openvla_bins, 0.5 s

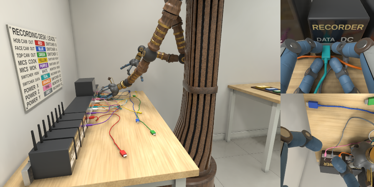R -97 -183 1708, -40 88 25, -51 1 -86, 33, tips 0 -26 163, 146 0 157, 0 26 163, -145 0 158. L -367 20 1542, -90 43 -4, -39 -78 48, 31, tips 0 25 179, 26 0 179, 0 -25 179, -20 -1 177. Base. Camera 436, -3 -97 -25

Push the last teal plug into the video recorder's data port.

128 128 128 128 128 128 44 128 128 128 128 128 128 128 128 128 128 128 128 138 121 128 128 128 128 39 128 128 128 127 128 128 128 128 128 125 128 129 128 128 128
